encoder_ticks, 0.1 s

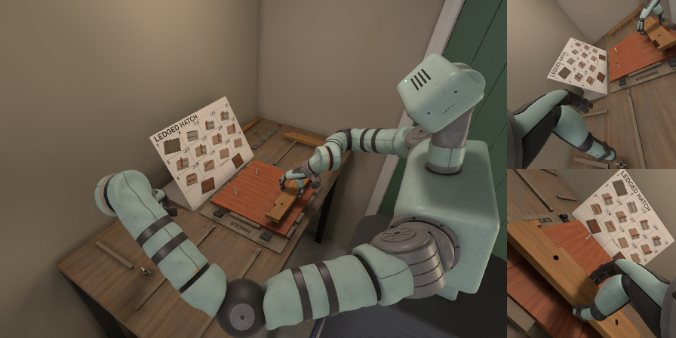R joints 69 39 -57 130 87 -139 137, 447 -60 73, 0 -3 -100, 100 1 0, 45, tips 13 11 104, 18 68 105, 3 68 105. L joints 69 59 -11 68 124 -116 -1, 618 355 211, 0 -1 -100, -58 82 -1, 74, tips 12 4 104, 18 -82 105, 3 -83 105. Torso joints 164. Base. Camera 191 628 713, 41 -68 -60, -85 -52 1
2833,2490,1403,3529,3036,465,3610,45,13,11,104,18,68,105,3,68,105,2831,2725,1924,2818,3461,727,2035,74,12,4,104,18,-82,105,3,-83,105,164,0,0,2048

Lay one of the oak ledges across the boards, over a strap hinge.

2825,2490,1405,3525,3022,474,3597,30,14,32,100,17,53,103,3,60,104,2831,2724,1924,2818,3461,727,2035,74,12,4,104,18,-82,105,3,-83,105,164,0,0,2048
